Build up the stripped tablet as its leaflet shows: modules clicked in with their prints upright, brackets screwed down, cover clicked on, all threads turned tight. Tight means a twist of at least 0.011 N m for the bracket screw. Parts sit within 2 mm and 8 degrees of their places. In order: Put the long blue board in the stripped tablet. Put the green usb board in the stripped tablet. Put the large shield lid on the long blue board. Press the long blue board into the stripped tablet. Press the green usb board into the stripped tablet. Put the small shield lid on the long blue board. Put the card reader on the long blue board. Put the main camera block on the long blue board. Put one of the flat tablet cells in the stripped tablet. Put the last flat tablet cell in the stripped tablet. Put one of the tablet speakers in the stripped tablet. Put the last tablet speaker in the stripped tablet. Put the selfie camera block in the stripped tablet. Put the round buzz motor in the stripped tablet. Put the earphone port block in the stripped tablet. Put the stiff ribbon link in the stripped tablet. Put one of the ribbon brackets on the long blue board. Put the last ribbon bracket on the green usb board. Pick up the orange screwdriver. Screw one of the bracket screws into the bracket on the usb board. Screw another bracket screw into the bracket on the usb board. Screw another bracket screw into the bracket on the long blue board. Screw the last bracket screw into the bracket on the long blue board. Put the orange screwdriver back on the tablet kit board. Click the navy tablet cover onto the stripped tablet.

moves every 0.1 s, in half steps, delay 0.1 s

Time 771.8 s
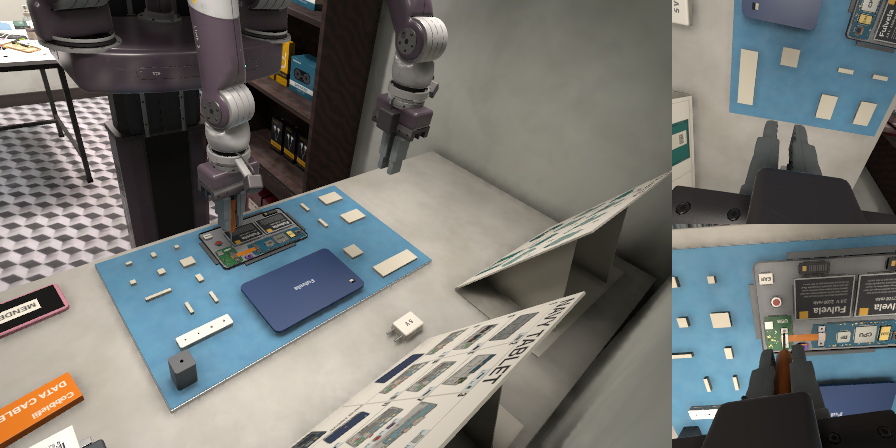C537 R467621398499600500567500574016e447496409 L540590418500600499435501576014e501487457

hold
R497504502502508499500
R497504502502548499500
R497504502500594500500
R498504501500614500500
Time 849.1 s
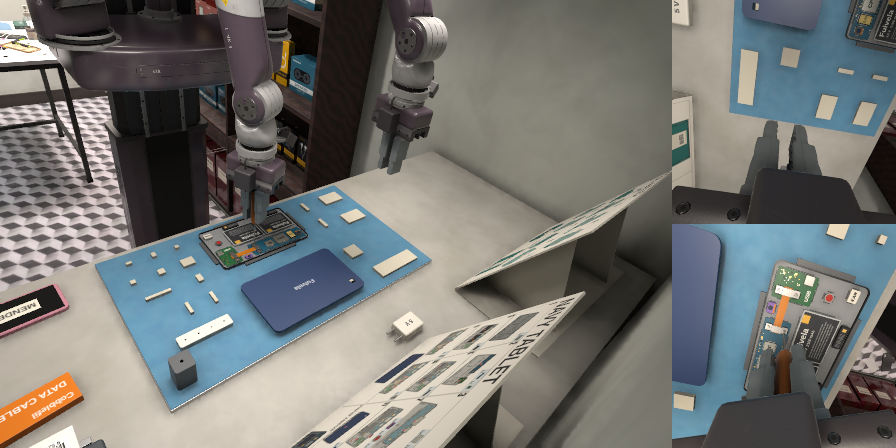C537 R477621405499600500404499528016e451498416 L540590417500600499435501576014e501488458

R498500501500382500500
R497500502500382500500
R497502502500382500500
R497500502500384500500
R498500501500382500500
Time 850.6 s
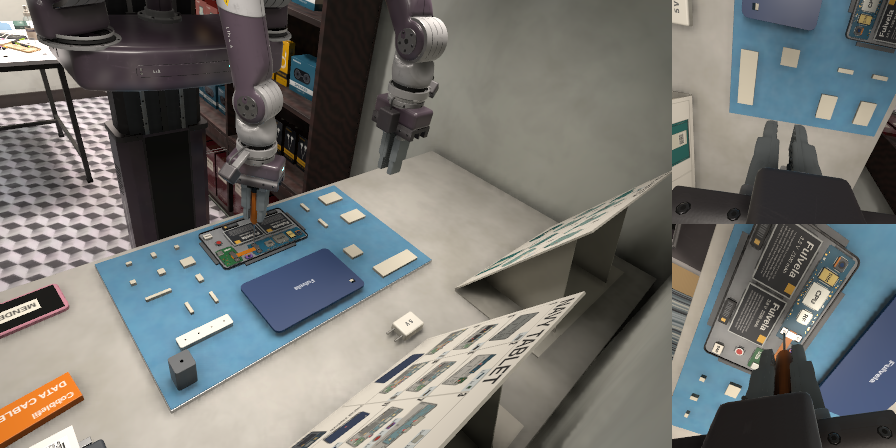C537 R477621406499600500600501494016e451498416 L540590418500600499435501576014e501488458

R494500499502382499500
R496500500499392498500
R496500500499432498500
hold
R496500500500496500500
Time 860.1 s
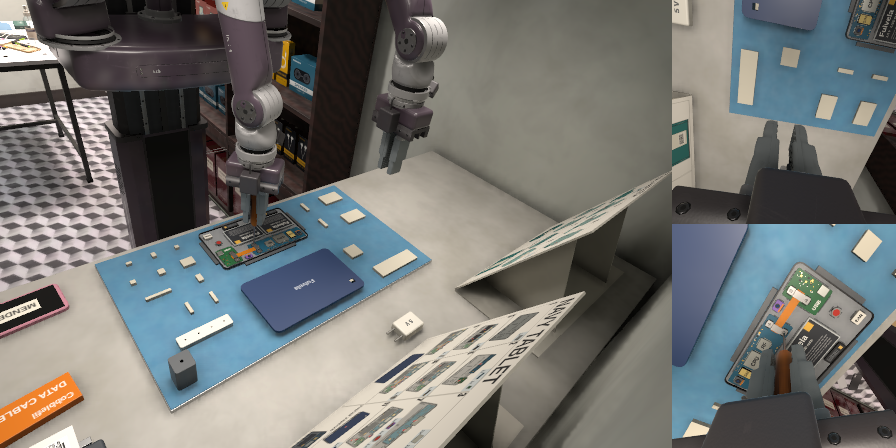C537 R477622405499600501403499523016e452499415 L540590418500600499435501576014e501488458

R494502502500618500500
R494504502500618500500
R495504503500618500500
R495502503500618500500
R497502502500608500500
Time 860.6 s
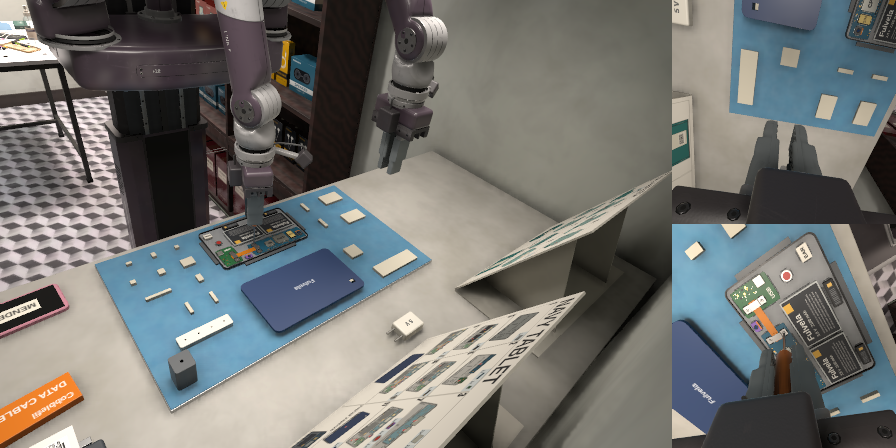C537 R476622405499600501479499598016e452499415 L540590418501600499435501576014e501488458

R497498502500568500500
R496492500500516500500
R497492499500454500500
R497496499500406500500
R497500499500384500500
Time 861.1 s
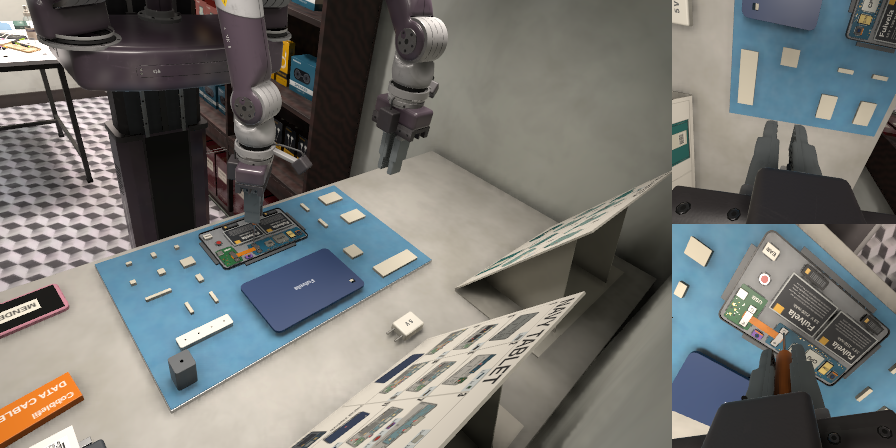C537 R476621405499600500494499600016e451498416 L540590417500600499435501576014e501488458

R497500499500382500500
R497500499500382500500
R497500499502384499500
R497500499502384499500
R497500499500382500500
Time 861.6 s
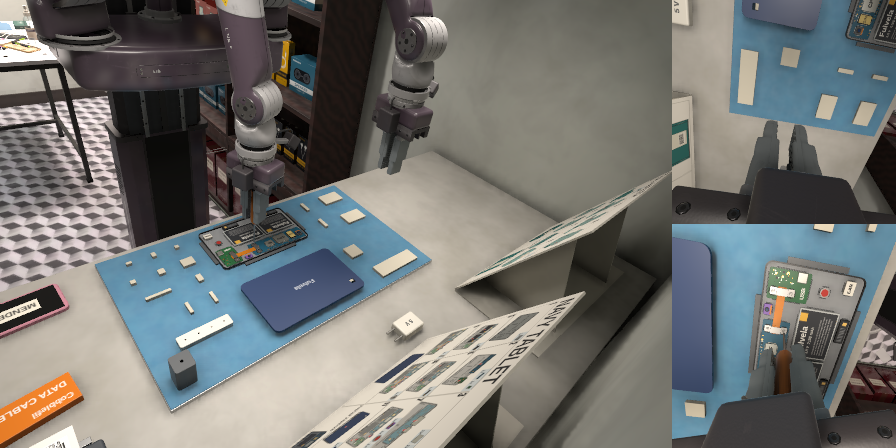C537 R477621405499600501408499539016e451498415 L540590418500600499435501576014e501488458

R498500501500382500500
R498500501500382500500
R498500501500382500500
R497500502500382500500
R497500502500384500500
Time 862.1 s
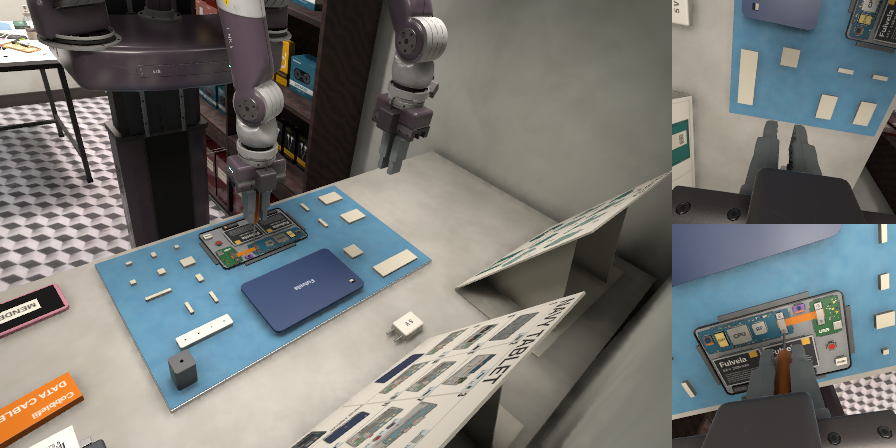C537 R477621405499600500425499433016e451498416 L540590418500600499435501576014e501488458

R497500502500382500500
R496500500500382500500
R496500500500382500500
R497500502500382500500
R497500502500382500500
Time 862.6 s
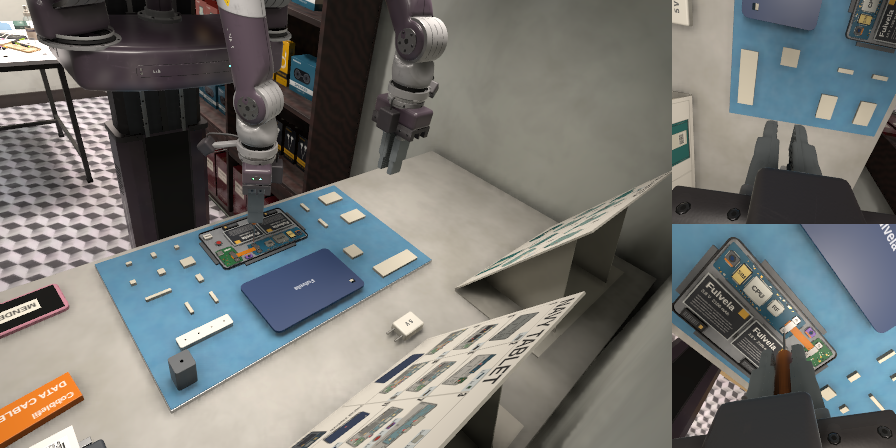C537 R477621406499600500527500404016e452498416 L540590418500600499435501576014e501488458

R496500500500382500500
R494500502502382499500
R494500502501382497500
R496500500499382498500
R496500500500382500500
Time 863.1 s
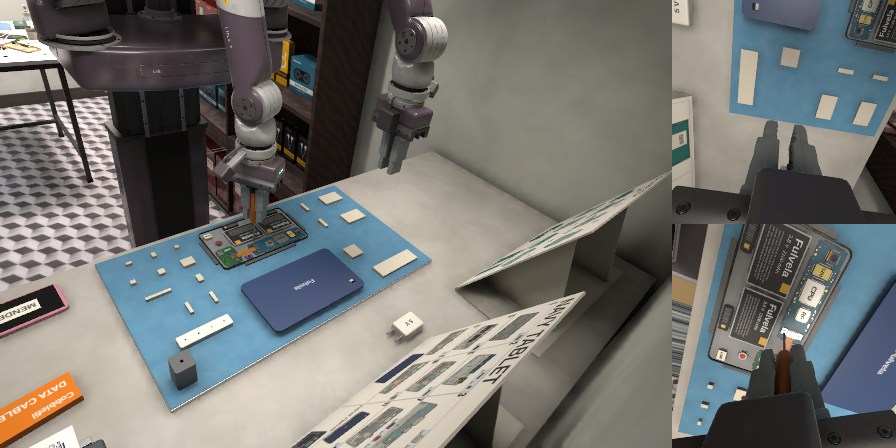C537 R477621406500600500599500483016e451498416 L540590417500600499435501576014e501488458

R496500500500382500500
R494500499500382500500
R494500499500390500500
R496500500500432500500
R496500500501476497500
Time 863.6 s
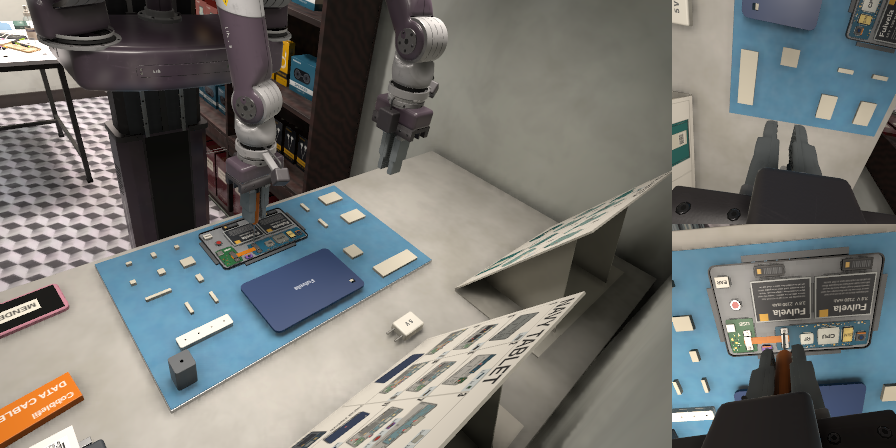C537 R476621406499600500564500577016e451498416 L540590417500600499435501576014e501488458

hold
R496500500500500500500
hold
hold
R497506499500498500500
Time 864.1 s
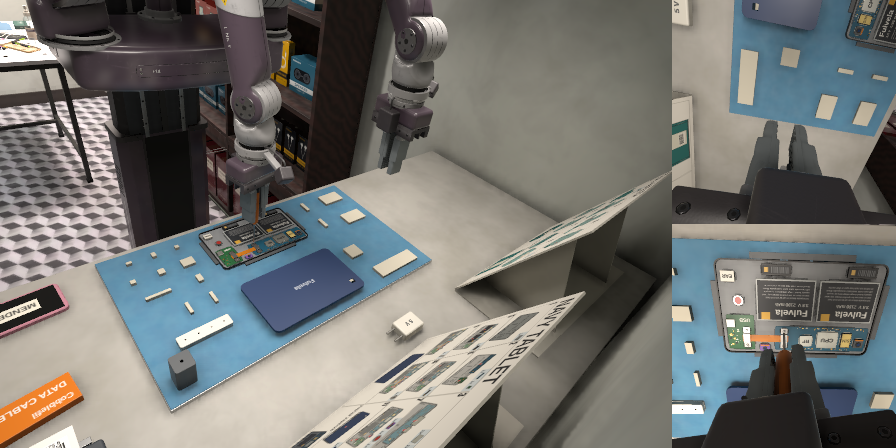C537 R476621406499600500561500580016e451498416 L540590417500600499435501576014e501488458

R496512500
hold
R497502502500508500500
R497502502500550500500
R497504502502594499500
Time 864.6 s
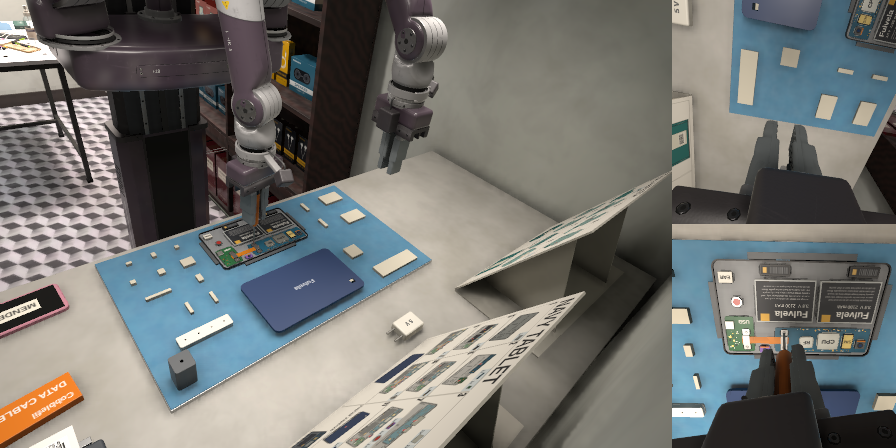C537 R476622406499600500565501576016e452499416 L540590418501600499435501576014e501488458

R497504502502616499500
R498502501500620500500
R498502501500618500500
R497504499500618500500
R497502499500620500500
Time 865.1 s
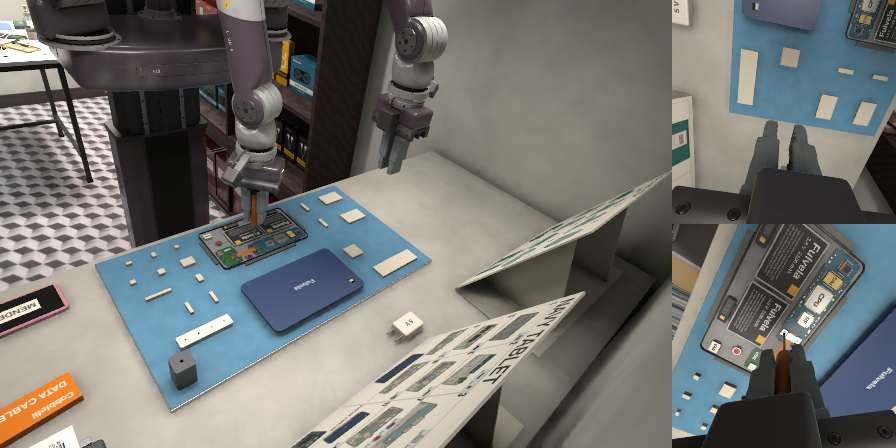C537 R477622406499600500598501479016e452499416 L540590418500600499435501576014e501488458

R497502499500620500500
R497504499500618500500
R496504498500618500500
R494504499500620500500
R494504499500620500500
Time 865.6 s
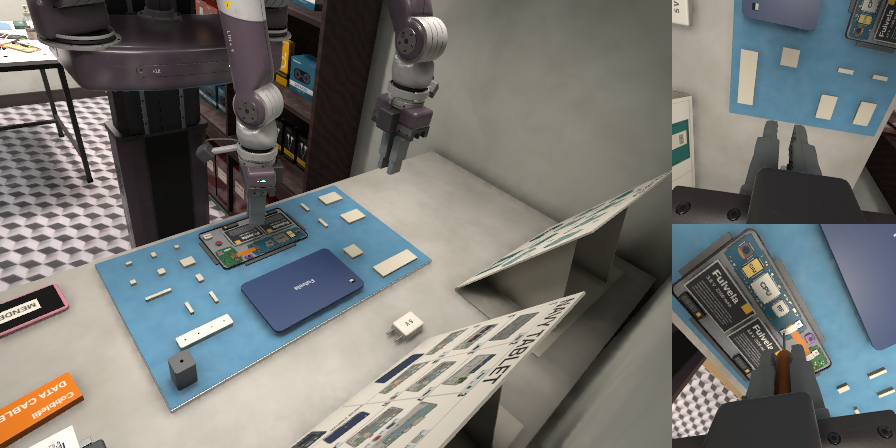C537 R477622406499600500522500403016e452499416 L540590418501600499435501576014e501488458

R496504500500618500500
R496504500500618500500
R494504499500618500500
R494506499502620499500
R494506499499620498500
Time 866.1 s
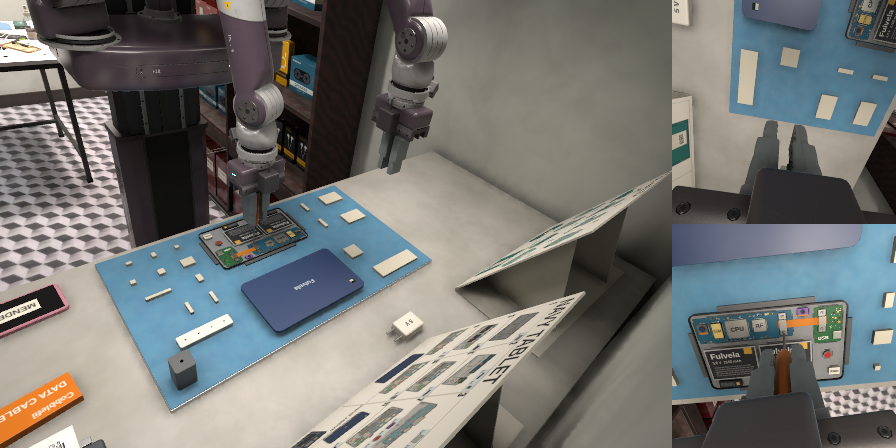C537 R477622405499600500422499437016e452499416 L540590418500600499435501576014e501488458

R493506500500620500500
R494506502500618500500
R494506502500618500500
R494506502500620500500
R494506502500620500500
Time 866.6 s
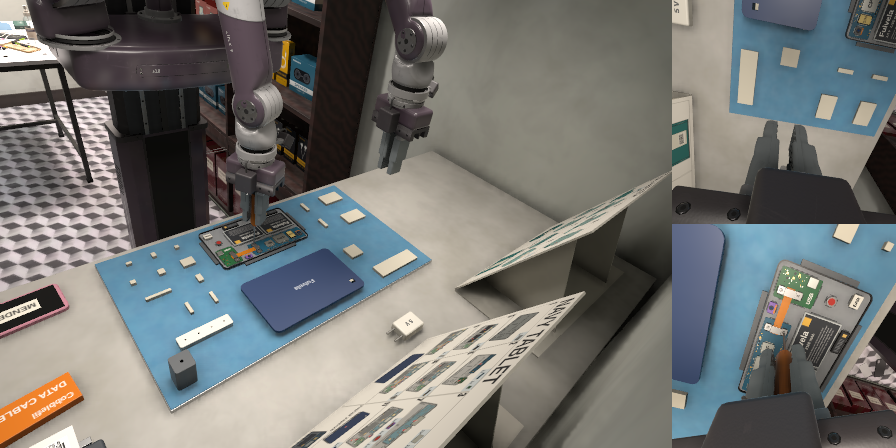C537 R477622405499600500410499543016e452499415 L540590418501600499435501576014e501488458

R494506502500620500500
R494506502500620500500
R494506502500620500500
R494506502500612500500
R494504502500572500500
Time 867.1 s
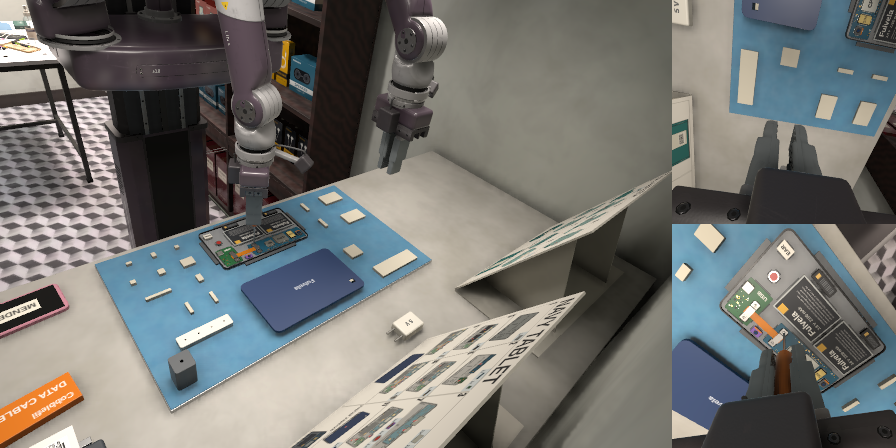C537 R476622405499600501499499600016e452499415 L540590418501600499435501576014e501488458

R496502500
hold
hold
R496496500
R496492500500492500500
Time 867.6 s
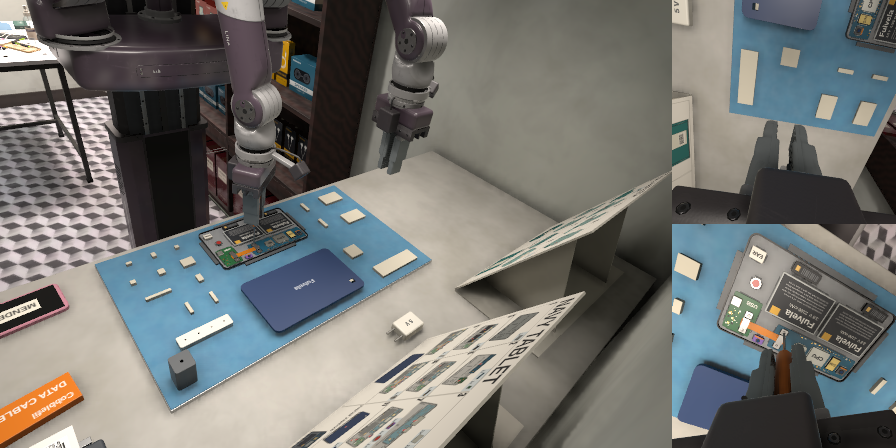C537 R476622405499600501520500598016e452499415 L540590418500600499435501576014e501488458

R497492499500452500500
R494496499500406500500
R492498495500386500500
R491498494502384499500
R488498493502382499500
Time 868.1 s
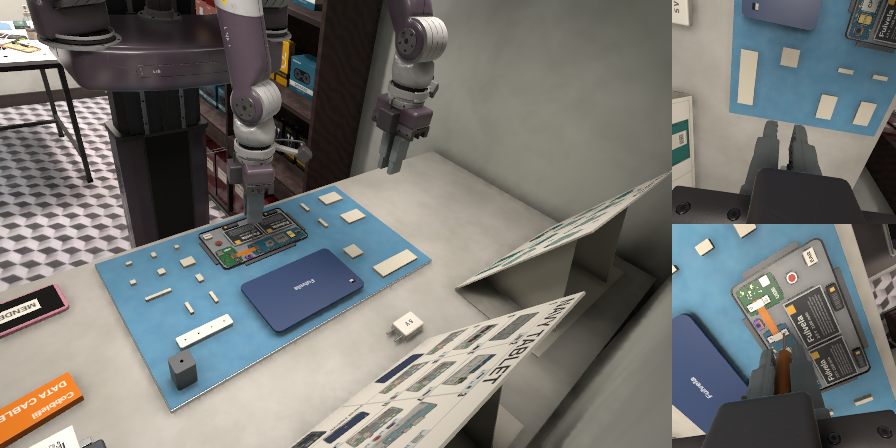C537 R476621405499600500452499588016e451498415 L540590418500600499435501576014e501488458

R488500493500382500500
R487500492500382500500
R489500490500382500500
R486500490500382500500
R486500490500382500500
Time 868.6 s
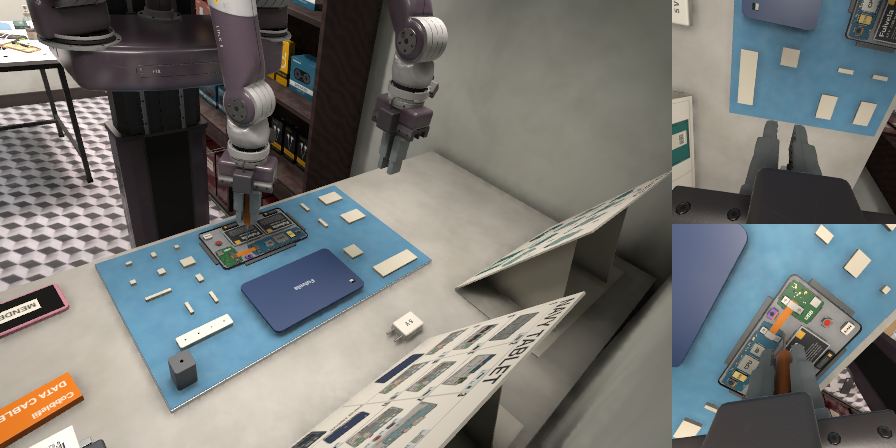C537 R473621402499600500400499495016e450497414 L540590418500600499435501576014e501488458

R486500490500382500500
R485500491500382500500
R484500494500382500500
R486500493500382500500
R486500493500382500500
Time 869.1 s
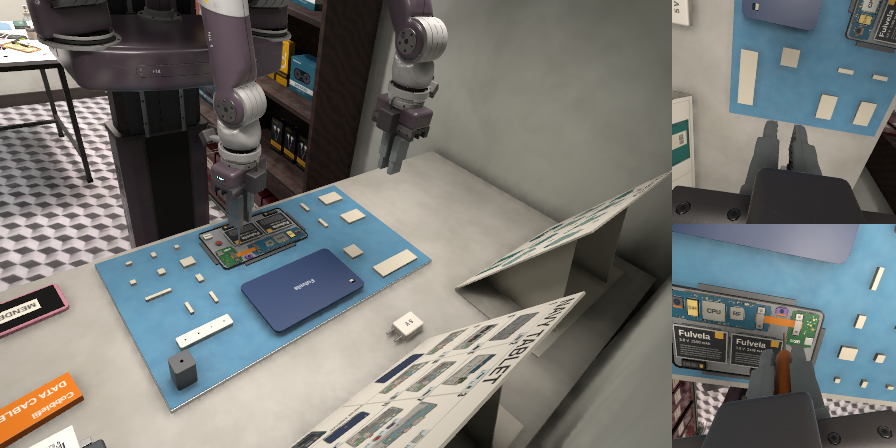C537 R470621400499600500461500408016e448497411 L540590417500600499435501576014e501488458

R486500493500382500500
R487500494500382500500
R488500496500382500500
R489500498500382500500
R492502498500382500500
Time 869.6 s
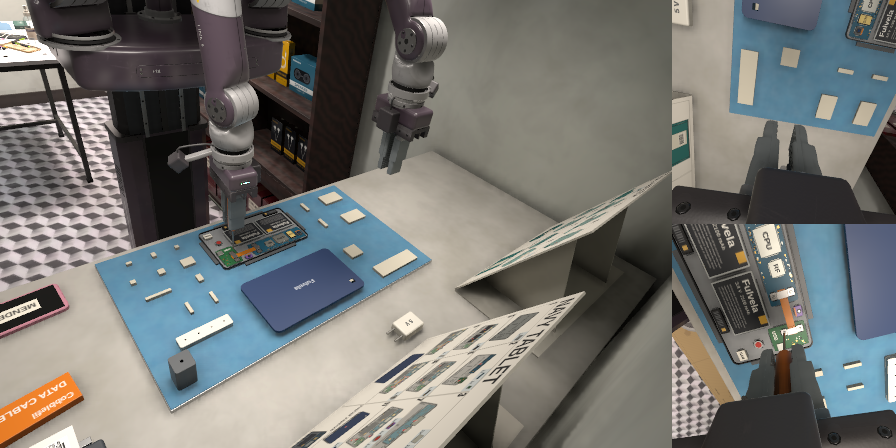C537 R468620398499600500566501425016e447496410 L540590417500600499435501576014e501488458

R493502500500382500500
R494500499500382500500
R494500499500382500500
R496502500502384499500
R496504500502396499500
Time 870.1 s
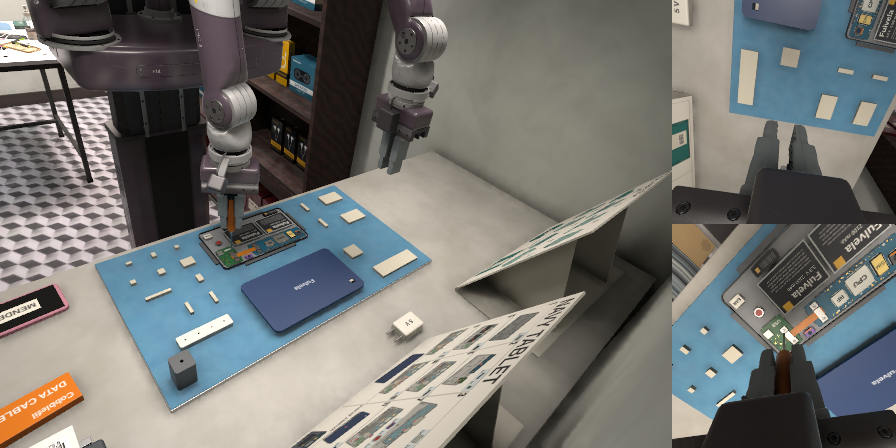C537 R467621398499600500596501527016e447496409 L540590418500600499435501576014e501488458

R496502500499414498500
R496502500499450498500
hold
R496500500502498499500
hold
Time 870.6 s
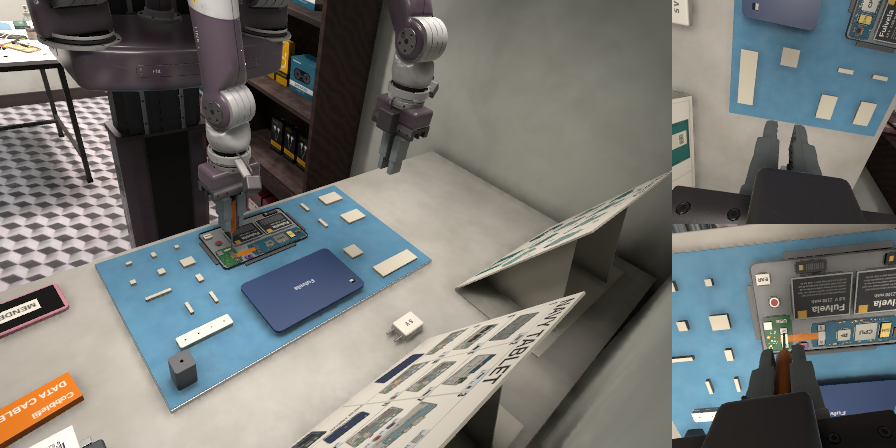C537 R467621398499600500570500571016e447497409 L540590418500600499435501576014e501488458

R496500500500500500500
hold
hold
R496506500
R496512500
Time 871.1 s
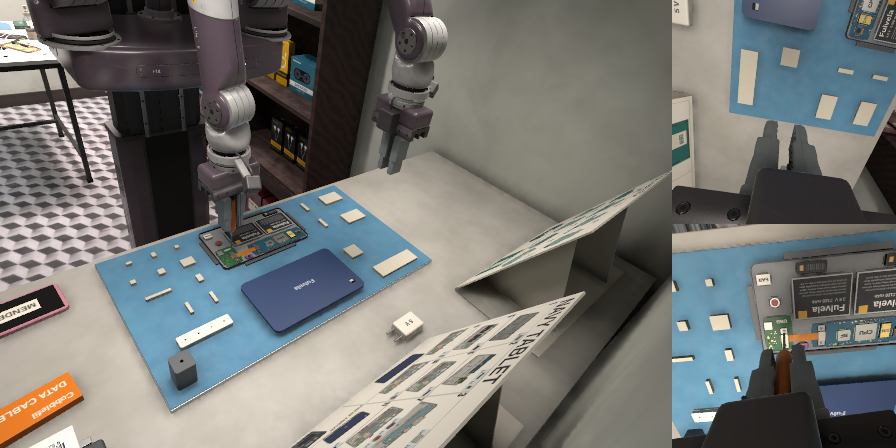C537 R467621398499600501570500571016e447497409 L540590418500600499435501576014e501488458

hold
R497504499500506500500
R498504501500548500500
R497504502500594500500
R497504502500614500500
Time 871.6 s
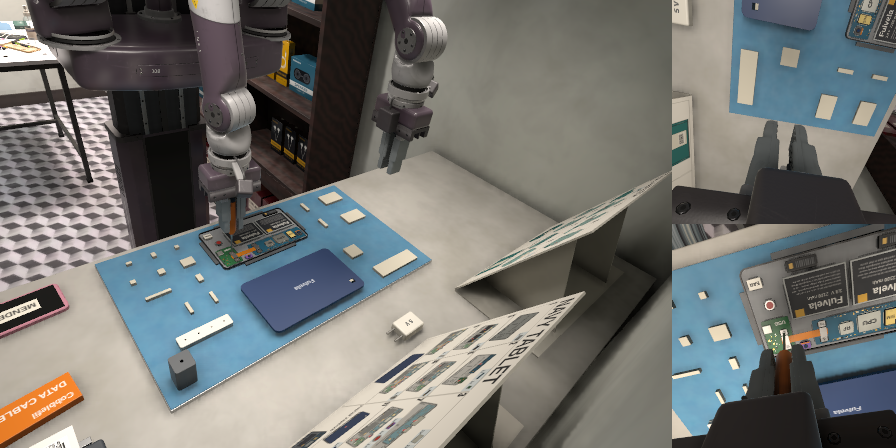C537 R467622398499600500585501552016e447498408 L540590418501600499435501576014e501488458

R496504500500620500500
R496504500500620500500
R496504500500620500500
R497504499500620500500
R497504499502620499500
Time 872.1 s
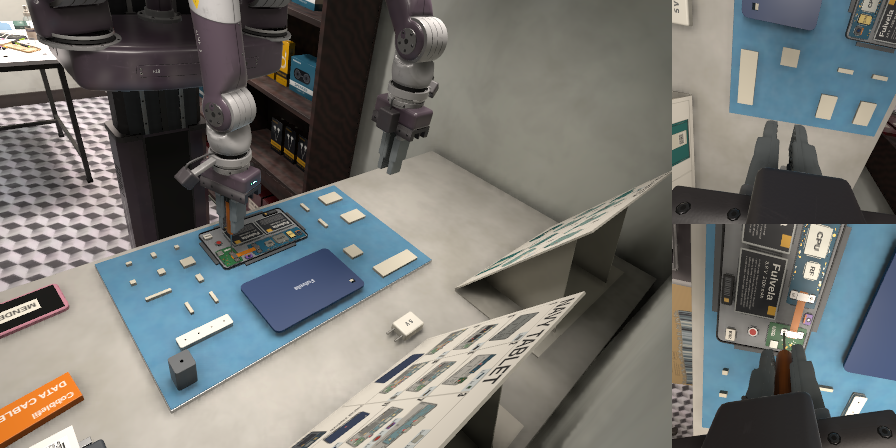C537 R467622398499600500584501446016e447498409 L540590418501600499435501576014e501488458

R497504499502620499500
R497504499500620500500
R496504500500620500500
R494504499500620500500
R494504499502620499500
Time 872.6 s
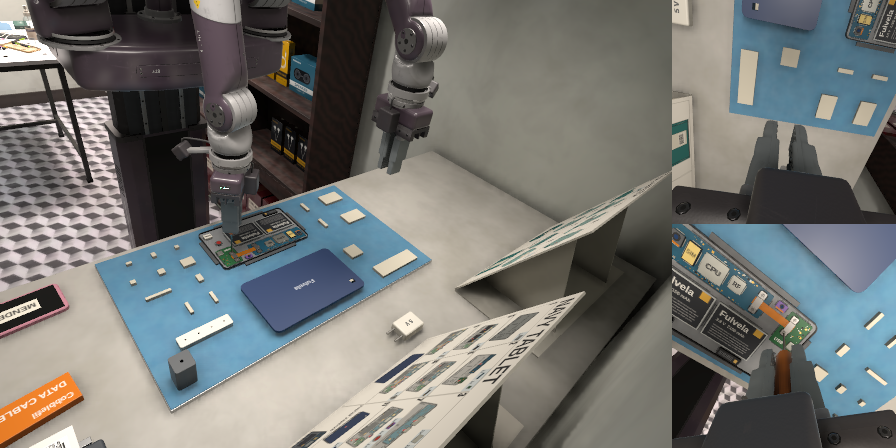C537 R467622398499600500488500401016e447498409 L540590418501600499435501576014e501488458

R494504499502620499500
R494506499500620500500
R494506499500622500500
R494506499500620500500
R493506500500620500500
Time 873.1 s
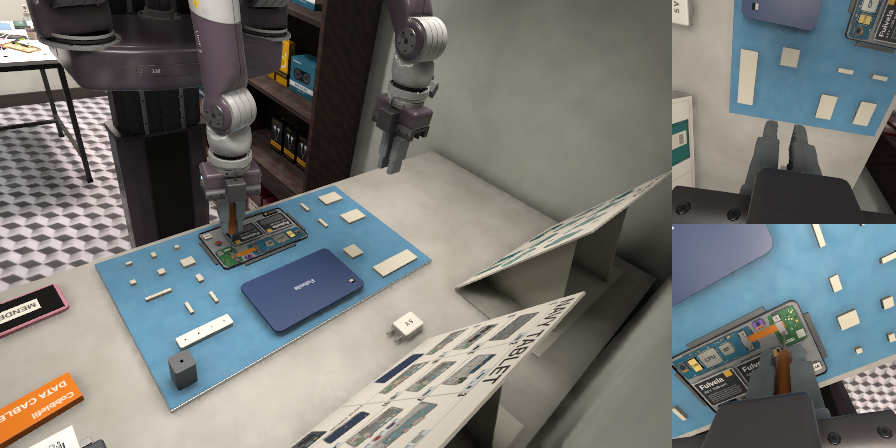C537 R467622397499600500405499468016e447498408 L540590418501600499435501576014e501488458

R494506502500620500500
R494506502500620500500
R494506502500620500500
R494506502500620500500
R494506502500620500500
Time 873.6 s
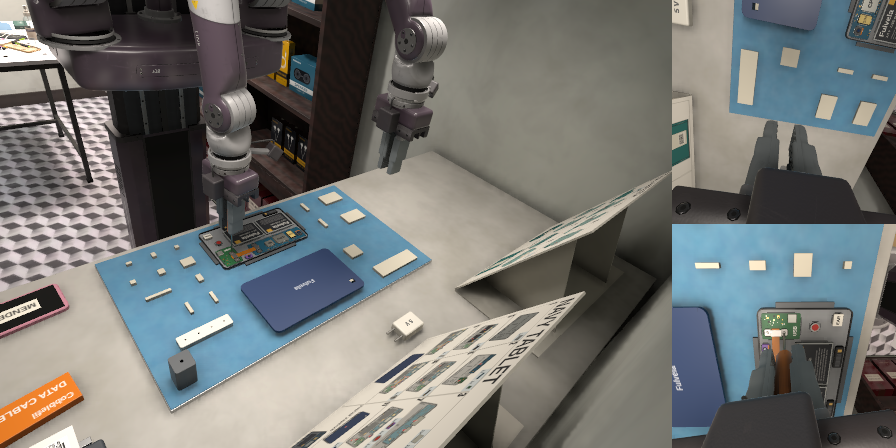C537 R467622397499600500430499571016e447498408 L540590418501600499435501576014e501488458

R494506502500622500500
R495506503500622500500
R495506503500612500500
R494504502500570500500
R496504500500526500500
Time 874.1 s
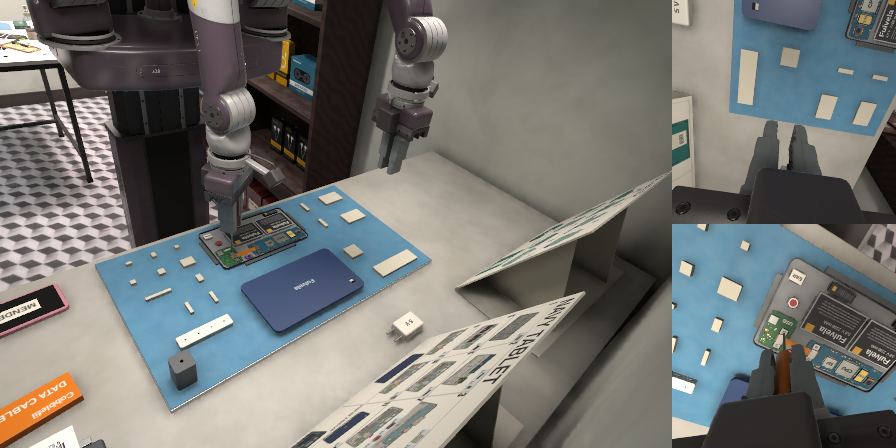C537 R467622398499600501527500596016e447498408 L540590418501600499435501576014e501488458

hold
hold
R496498500
R496492500500494500500
R496492500500452500500
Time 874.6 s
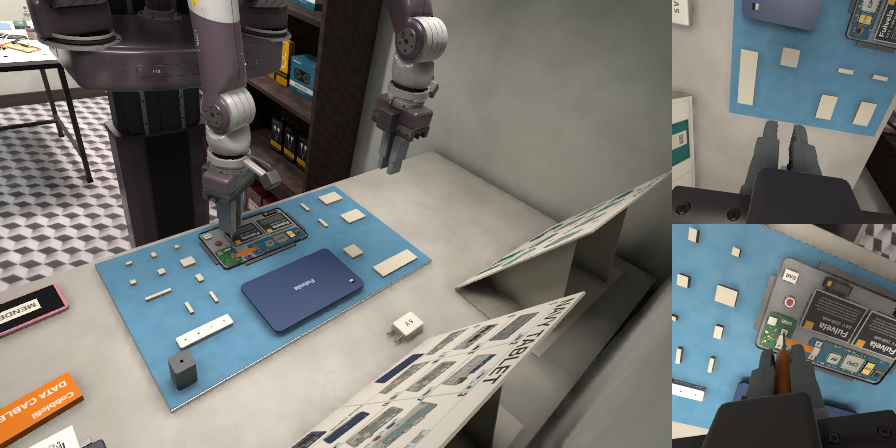C537 R467622398499600501532500595016e447498408 L540590417500600499435501576014e501488458

R496496500502406499500
R497500499502386499500
R497500499500382500500
R497502499500382500500
R497502499502382499500
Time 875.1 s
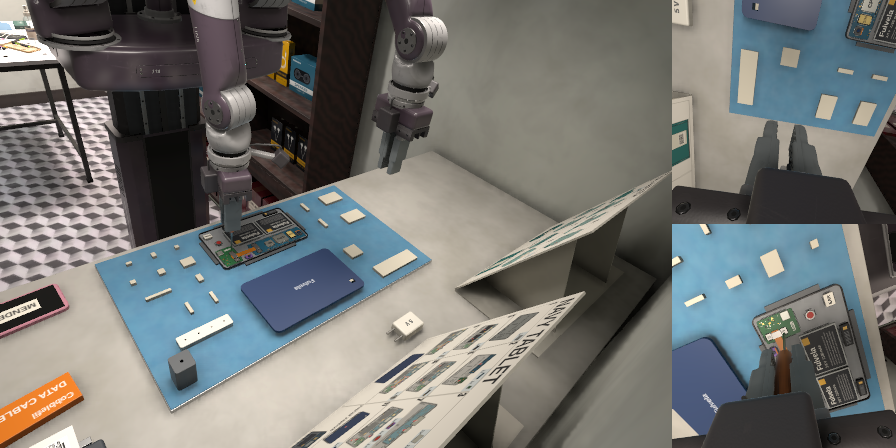C537 R467621397499600500444499583016e447497409 L540590418500600499435501576014e501488458

R497500499502382499500
R497500499500382500500
R497500499500382500500
R498500501500384500500
R498500501500384500500
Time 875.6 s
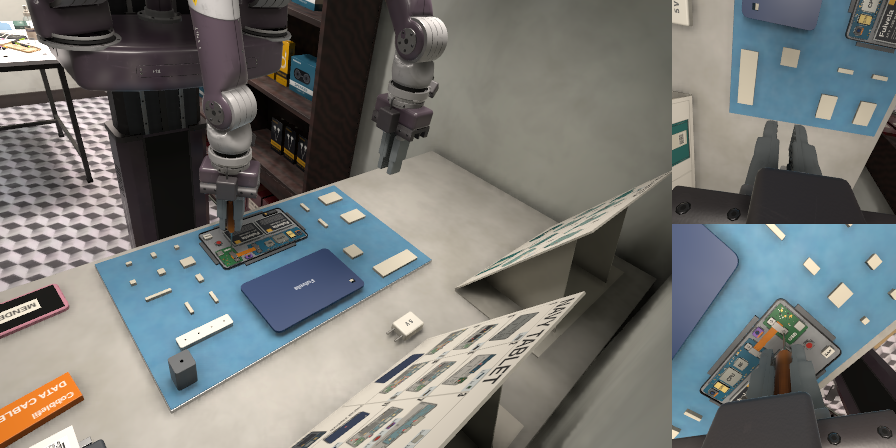C537 R467621397499600500401499485016e447497409 L540590418500600499435501576014e501488458

R497500502500382500500
R497500502502382499500
R497500502502382499500
R497500502500382500500
R497500502499382498500
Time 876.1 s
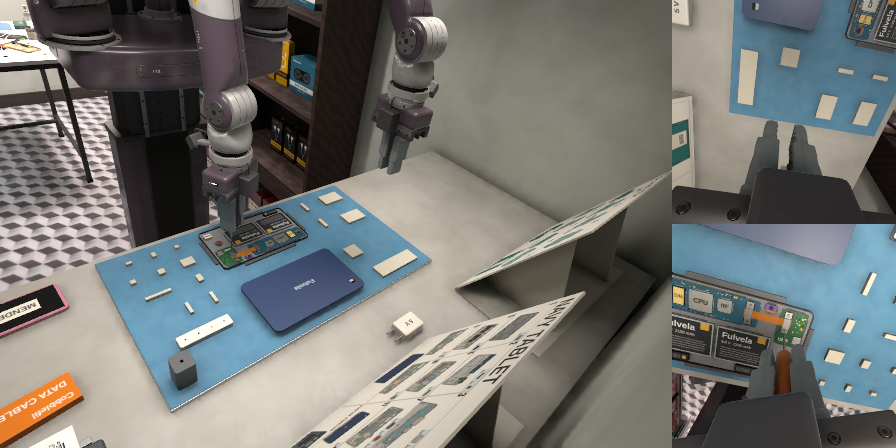C537 R467621398499600501471500404016e447497409 L540590417500600499435501576014e501488458

R497500502500382500500
R496500500500382500500
R496502500500382500500
R496502500499382498500
R496500500499382498500
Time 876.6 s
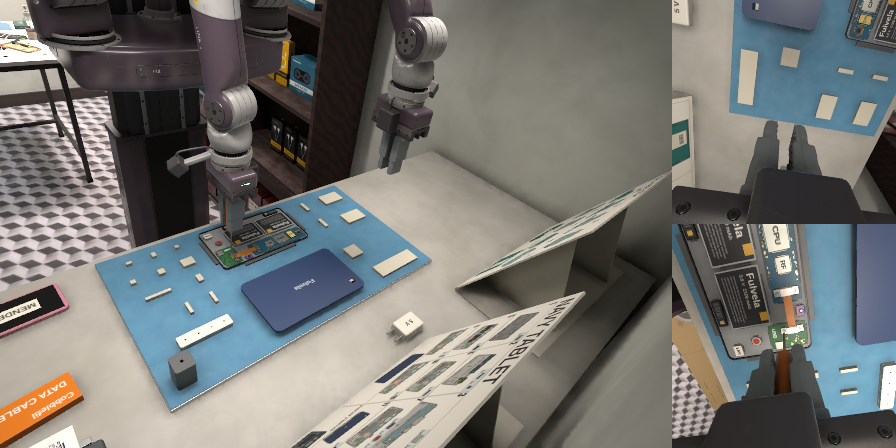C537 R467621398499600500573501432016e447497409 L540590418500600499435501576014e501488458

R496498500500382500500
R496500500500382500500
R496500500502382499500
R494500502500382500500
R496500500500390500500
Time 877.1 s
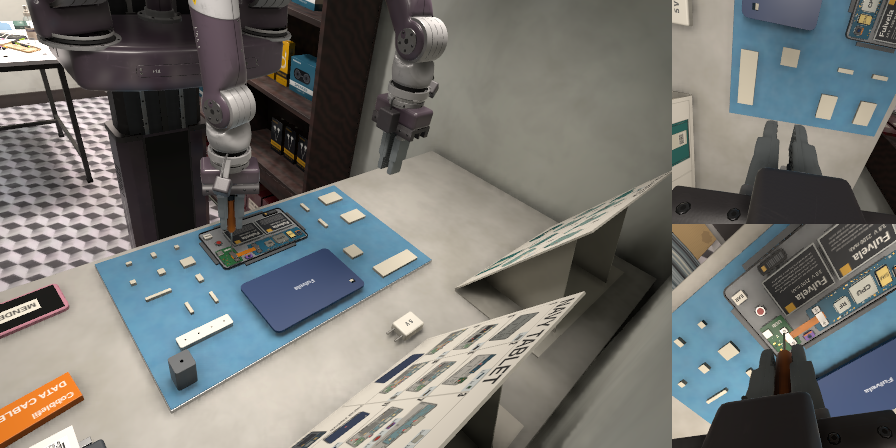C537 R467621398499600501593500537016e447497409 L540590418500600499435501576014e501488458

R496500500500432500500
R496500500502476499500
hold
hold
hold
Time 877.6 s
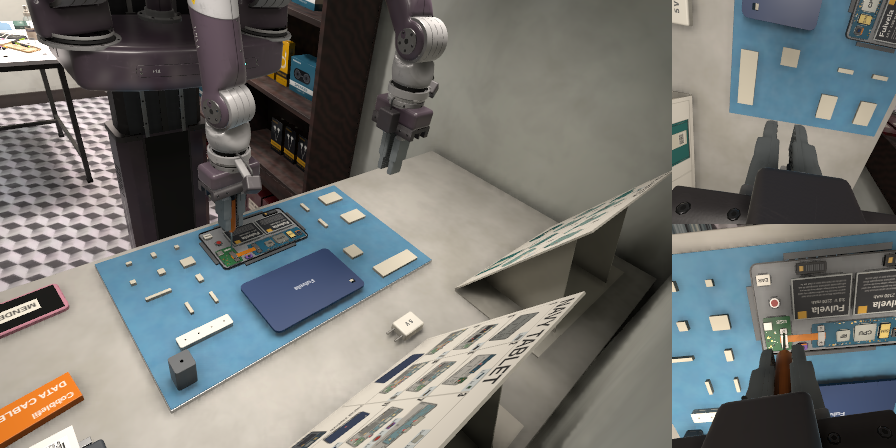C537 R467621398499600501570500571016e447497409 L540590417500600499435501576014e501488458

R497508499
R496512500
R496508500499500498500
R496504500499508498500
R496504500500548500500
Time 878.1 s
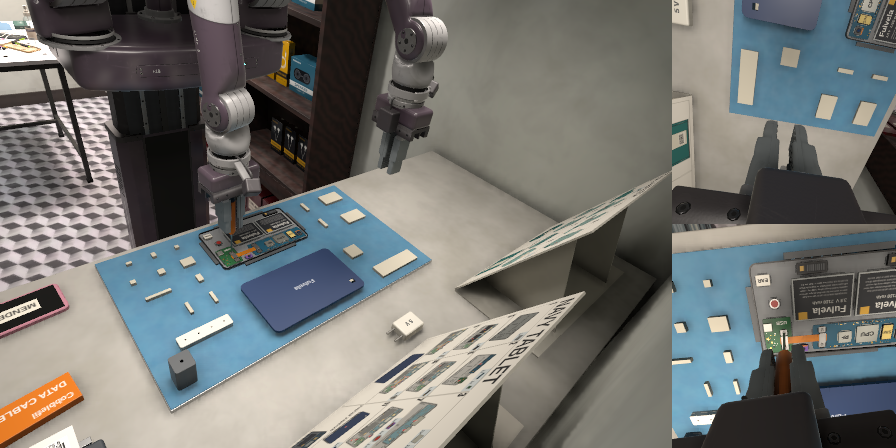C537 R467622398500600501571500571016e447498408 L540590418501600499435501576014e501488458

R498504501500594500500
R497504502500614500500
R497504502500618500500
R496504500502620499500
R497504499502620499500
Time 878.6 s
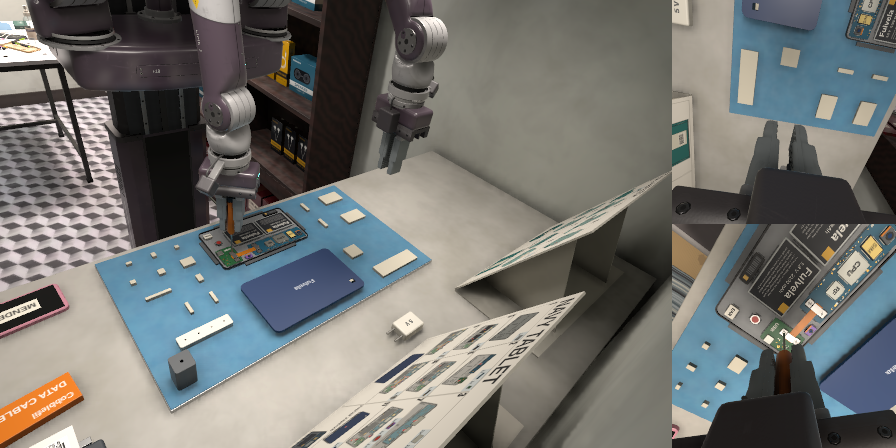C537 R467622398500600500599500488016e447498409 L540590418500600499435501576014e501488458

R497504499500620500500
R497504499501622502500
R497504499502622499500
R497504499500620500500
R494504499500620500500
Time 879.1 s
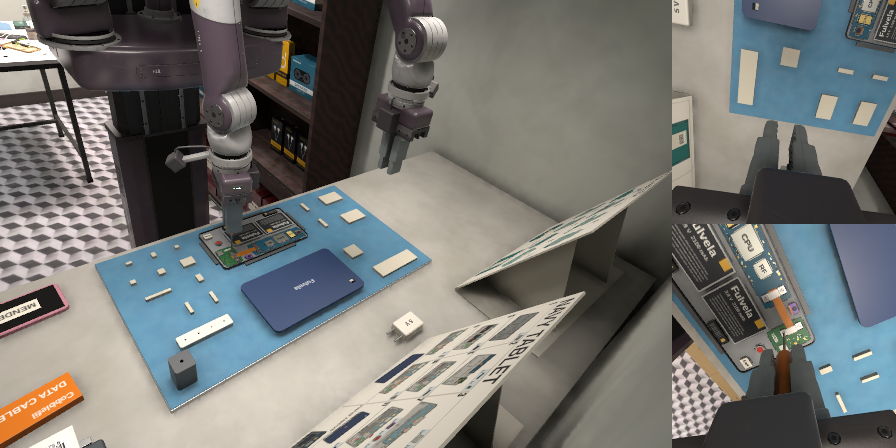C537 R467622398500600500532500405016e448498408 L540590418500600499435501576014e501488458

R494504499502620499500
R494504499502620499500
R494506499500620500500
R494506499500622500500
R493506500500622500500
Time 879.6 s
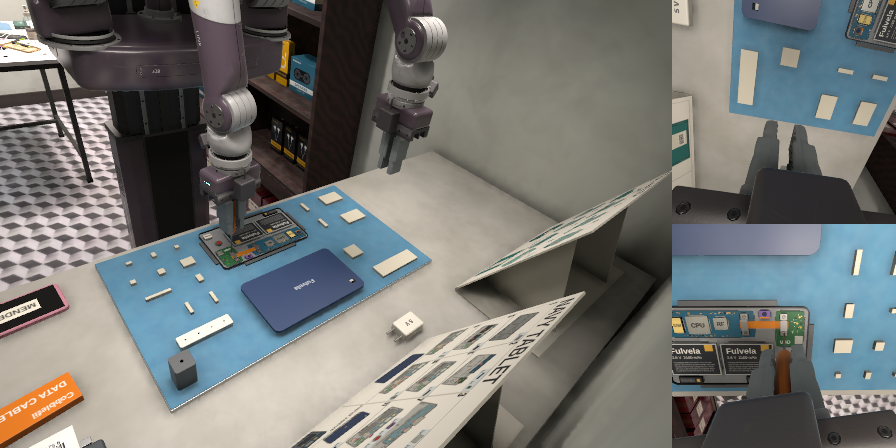C537 R467622397499600500429499430016e447498408 L540590418501600499435501576014e501488458

R493506500500620500500
R494506502500620500500
R494506502500620500500
R494506502500622500500
R494506502500622500500
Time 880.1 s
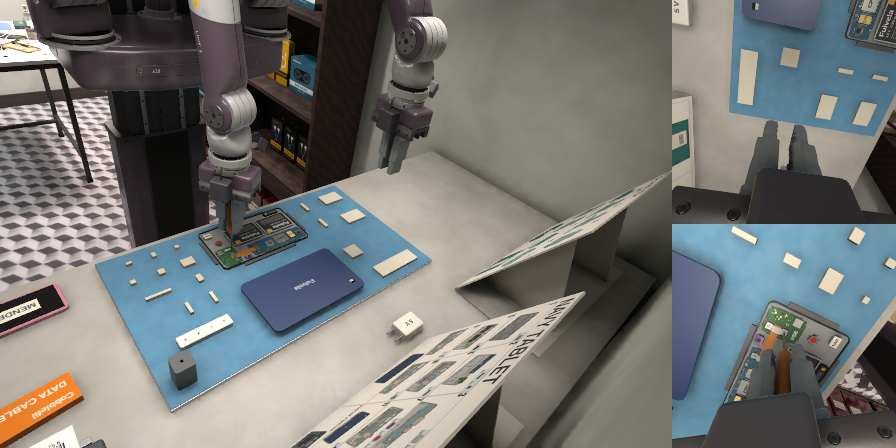C537 R467622397499600500406499534016e447498408 L540590418501600499435501576014e501488458

R494506502500620500500
R494506502500620500500
R494506502499620498500
R494506502499620498500
R495506503500612500500
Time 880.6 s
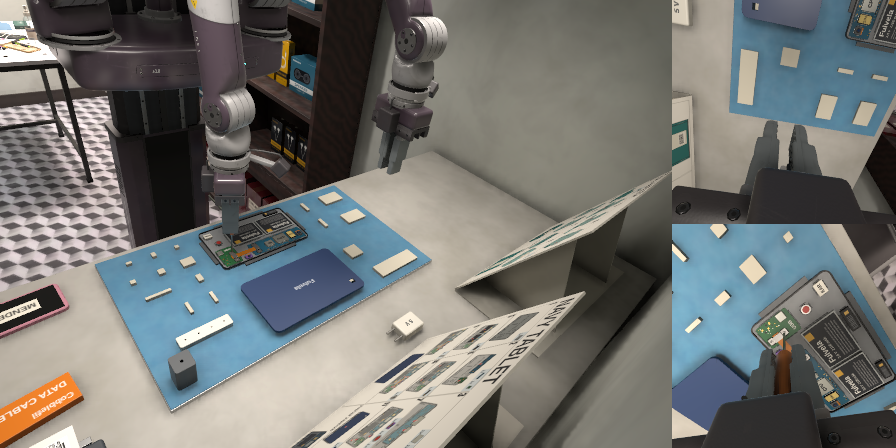C537 R467622397500600500490500600016e447498408 L540590418501600499435501576014e501488458

R495504503500572500500
hold
R496504500
hold
R496504500502502499500
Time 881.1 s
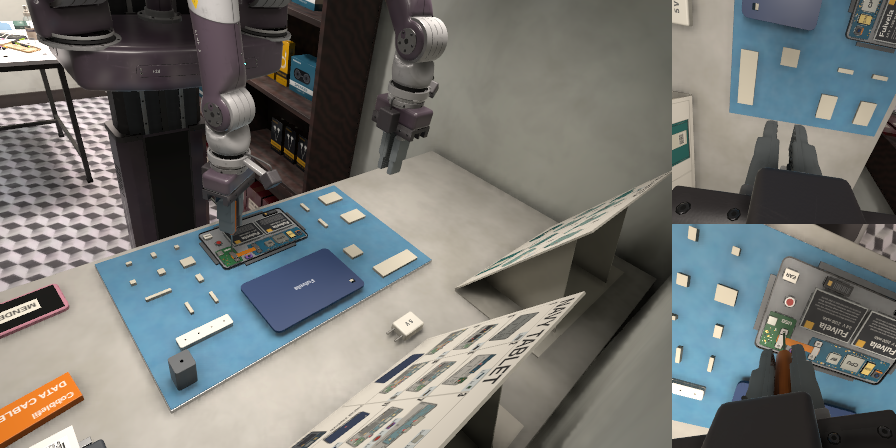C537 R467622398499600500532500595016e447498409 L540590418501600499435501576014e501488458

hold
hold
R496484498
R495466492500494500500
R494464473500462500500
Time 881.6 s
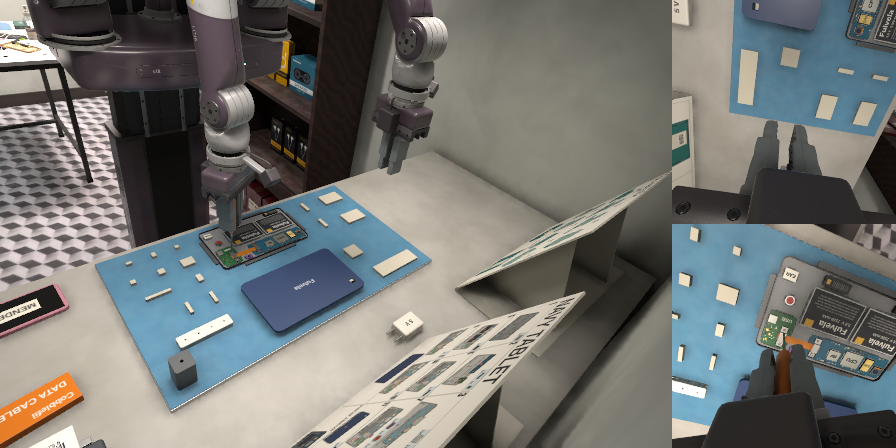C537 R467620397500600501532500595016e446497408 L540591417500600499435501576014e501488458

R494474454498426501500
R495484441498406501500
R494490435498398501500
R493490431500396500500
R494490432500396500500
